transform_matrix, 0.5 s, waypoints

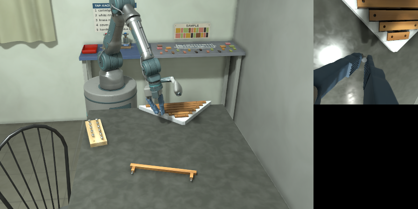R 531 79 832, 14 15 -98, 63 75 21, 11. Base. Camera 1700 -596 1584, -78 43 -46, 48 88 0
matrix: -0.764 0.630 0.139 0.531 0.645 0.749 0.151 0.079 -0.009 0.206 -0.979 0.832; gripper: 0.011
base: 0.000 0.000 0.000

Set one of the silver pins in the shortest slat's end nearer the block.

matrix: -0.766 0.628 0.134 0.528 0.642 0.752 0.151 0.176 -0.006 0.202 -0.979 0.824; gripper: 0.000
